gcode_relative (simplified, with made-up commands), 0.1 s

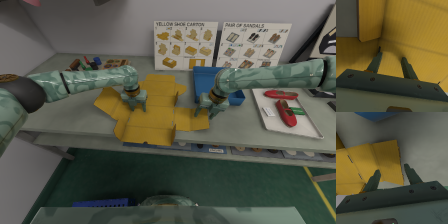R 489 -174 46, 1 16 -99, -8 -98 -16, 66. L 555 156 15, 0 0 -100, -8 -100 0, 53. Base. Head 0 52. Camera 160 -1 494, 62 0 -79, 0 -100 0

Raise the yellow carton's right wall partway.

T1 G91 G1 X-0.1 Y0.4 Z-3.2 A4.2 B-0.3 C0.0 S55.7
T2 G91 G1 X0.0 Y0.0 Z0.0 A0.0 B0.0 C0.0 S52.8
